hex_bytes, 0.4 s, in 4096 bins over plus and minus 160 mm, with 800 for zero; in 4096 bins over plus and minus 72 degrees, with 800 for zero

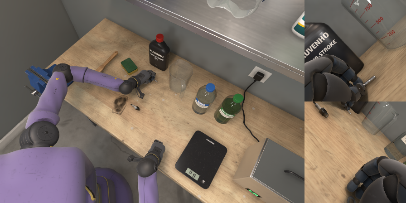R 6 872 179, 0 100 1, 46 -1 89, 19, tips 16 23 105, 26 57 107, 7 57 107. L -20 884 588, 28 89 35, -55 45 -70, 0, tips 28 -47 99, 26 -63 109, 7 -63 109. Camera 891, -1 89 45, 100 1 0

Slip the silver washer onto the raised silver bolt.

7EF82D83D800800800C68800800800800800800800800800800800800800800800FE1800800800800800800800800800
